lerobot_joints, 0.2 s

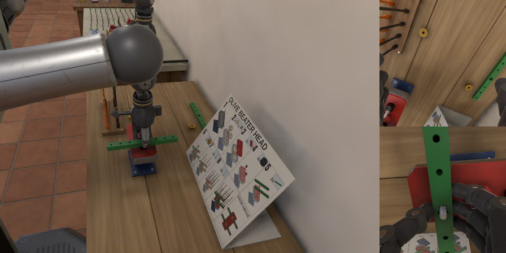R joints 103 9 -112 100 -66 9 91, 470 13 148, 0 3 -100, 1 100 3, 16, tips 0 -17 144, 23 16 146, 0 16 147, -23 16 146. L joints 130 48 -133 97 -76 24 -28, 540 364 284, 0 0 -100, 94 35 0, 126, tips 0 74 146, 23 -75 146, 0 -73 147, -23 -75 146. Torso joints 740. Base. Camera 359 -710 746, 28 76 -59, 95 -30 8
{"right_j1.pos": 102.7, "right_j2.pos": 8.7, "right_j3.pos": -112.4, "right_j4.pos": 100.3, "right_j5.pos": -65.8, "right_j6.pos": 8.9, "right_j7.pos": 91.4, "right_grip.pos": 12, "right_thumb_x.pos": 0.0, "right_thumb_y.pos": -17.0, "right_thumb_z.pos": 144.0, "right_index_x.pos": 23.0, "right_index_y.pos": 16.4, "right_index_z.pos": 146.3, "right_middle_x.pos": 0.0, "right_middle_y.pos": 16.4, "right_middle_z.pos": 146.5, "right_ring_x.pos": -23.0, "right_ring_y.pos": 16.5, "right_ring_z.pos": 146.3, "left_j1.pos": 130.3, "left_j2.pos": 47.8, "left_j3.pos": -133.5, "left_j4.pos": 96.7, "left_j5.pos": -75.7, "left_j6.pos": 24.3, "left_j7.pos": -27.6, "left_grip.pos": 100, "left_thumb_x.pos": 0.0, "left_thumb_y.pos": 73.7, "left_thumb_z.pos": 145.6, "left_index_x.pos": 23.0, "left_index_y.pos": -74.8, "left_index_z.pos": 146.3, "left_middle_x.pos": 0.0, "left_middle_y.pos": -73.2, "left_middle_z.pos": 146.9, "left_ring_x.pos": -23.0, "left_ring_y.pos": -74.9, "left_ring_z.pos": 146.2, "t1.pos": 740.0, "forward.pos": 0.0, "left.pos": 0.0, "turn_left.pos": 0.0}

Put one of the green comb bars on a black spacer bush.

{"right_j1.pos": 102.7, "right_j2.pos": 8.7, "right_j3.pos": -112.4, "right_j4.pos": 100.2, "right_j5.pos": -65.8, "right_j6.pos": 8.9, "right_j7.pos": 91.4, "right_grip.pos": 2, "right_thumb_x.pos": 0.0, "right_thumb_y.pos": -18.1, "right_thumb_z.pos": 144.0, "right_index_x.pos": 23.0, "right_index_y.pos": 15.4, "right_index_z.pos": 146.3, "right_middle_x.pos": 0.0, "right_middle_y.pos": 15.4, "right_middle_z.pos": 146.5, "right_ring_x.pos": -23.0, "right_ring_y.pos": 15.5, "right_ring_z.pos": 146.3, "left_j1.pos": 130.6, "left_j2.pos": 47.5, "left_j3.pos": -134.0, "left_j4.pos": 96.6, "left_j5.pos": -75.3, "left_j6.pos": 24.6, "left_j7.pos": -34.5, "left_grip.pos": 96, "left_thumb_x.pos": 0.0, "left_thumb_y.pos": 68.7, "left_thumb_z.pos": 144.6, "left_index_x.pos": 23.0, "left_index_y.pos": -66.8, "left_index_z.pos": 146.3, "left_middle_x.pos": 0.0, "left_middle_y.pos": -66.2, "left_middle_z.pos": 145.9, "left_ring_x.pos": -23.0, "left_ring_y.pos": -66.9, "left_ring_z.pos": 146.2, "t1.pos": 739.9, "forward.pos": 0.2, "left.pos": 0.1, "turn_left.pos": 0.0}
